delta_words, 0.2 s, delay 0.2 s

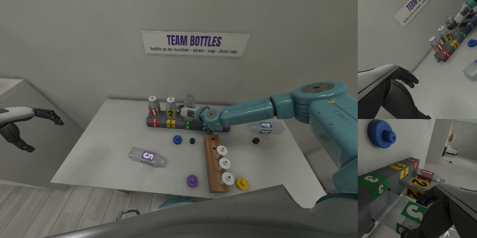R 52 488 463, 8 49 87, -100 2 8, 50, tips 16 10 124, 21 76 125, 4 76 126. L -428 329 198, 0 100 0, -26 0 -96, 85, tips 15 3 124, 21 -97 125, 4 -97 125. Base. Camera 622, 0 78 62, 100 0 0

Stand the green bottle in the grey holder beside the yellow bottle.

R down 31 tipaway 0 close 15t501526496i500484497m499489497 L right 0 close 1t500500500i500500500m500499500 B500500500
